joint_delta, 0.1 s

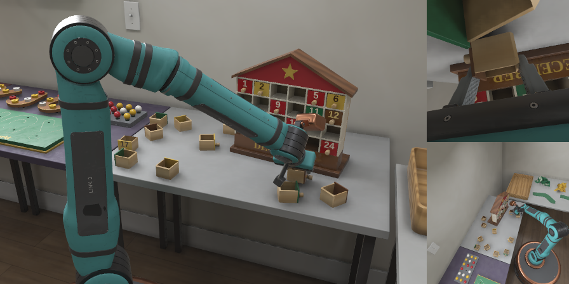R joints 42 -3 127 62 40 -95, 589 -313 50, 72 10 -68, -14 99 0, 55. Base. Camera -515 -684 671, 77 47 -43, 52 -85 1

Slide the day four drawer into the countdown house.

R464456519463448600494 B500500500
